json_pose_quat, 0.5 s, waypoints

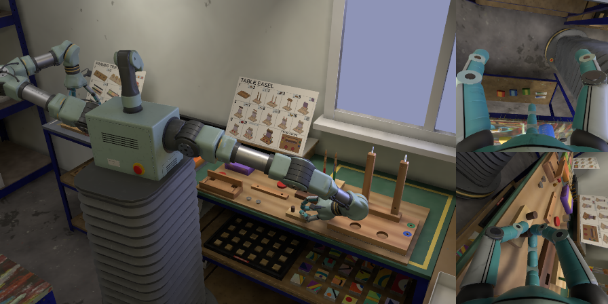R 273 -554 65, 27 84 -47, 90 -4 44, 8, tips 0 -15 146, 4 3 145, -13 9 147. L 243 459 351, 0 0 -100, 48 -88 0, 142, tips 0 82 147, 71 -41 147, -71 -41 147. Base. Camera -1095 -900 1131, 78 38 -50, 42 -91 -3
{"right": {"position": [0.273, -0.554, 0.065], "rotation": [0.187, -0.537, -0.668, -0.481], "gripper": 0.008, "thumb": [0.000, -0.015, 0.146], "index": [0.004, 0.003, 0.145], "middle": [-0.013, 0.009, 0.147]}, "left": {"position": [0.243, 0.459, 0.351], "rotation": [0.001, 0.969, 0.246, -0.001], "gripper": 0.142, "thumb": [0.000, 0.082, 0.147], "index": [0.071, -0.041, 0.147], "middle": [-0.071, -0.041, 0.147]}, "base": [0.000, 0.000, 0.000]}

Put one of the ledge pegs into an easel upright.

{"right": {"position": [0.273, -0.554, 0.096], "gripper": 0.000, "thumb": [0.000, -0.010, 0.144], "index": [0.003, 0.002, 0.144], "middle": [-0.008, 0.001, 0.143]}}
